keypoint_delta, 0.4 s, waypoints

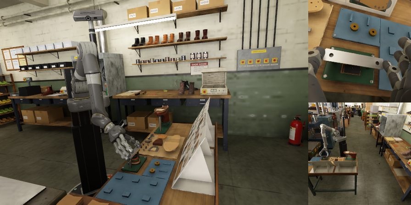R -151 464 919, 71 64 -30, -24 -18 -95, 146, tips 0 -84 175, 30 85 178, 0 85 178, -30 65 182. Base. Camera 1367, -1 21 98, 100 7 0

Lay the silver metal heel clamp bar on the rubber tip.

R500516500496497487503502515t500509502i500500499m500500499r500489501 B500500500
